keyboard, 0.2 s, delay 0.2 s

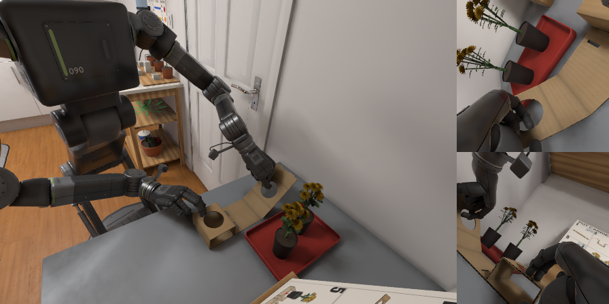R -60 521 408, 71 62 -33, 57 -78 -26, 35, tips 15 21 124, 23 71 125, 6 73 125, -10 41 66, -21 39 60. L 148 506 535, 34 91 23, -56 0 83, 8, tips 17 -31 107, 18 -62 108, 6 -45 63, -10 -43 55, -22 -42 51. Base. Camera 1339, 4 58 81, 100 -6 0

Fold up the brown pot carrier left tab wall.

R> x15 index 0 1 1 L> a1 r1 s1 l1 x8
